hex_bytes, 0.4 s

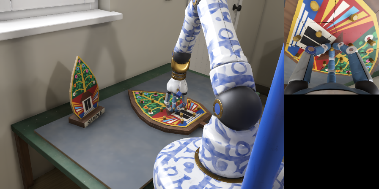R 175 601 1062, -1 100 1, -84 -1 54, 7, tips 0 -11 146, 10 6 147, -10 6 147. Base. Camera 653, 3 45 89, 100 -6 0

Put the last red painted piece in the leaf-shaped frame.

800800800800800800EEE80078A8368A7846851753861860800800800
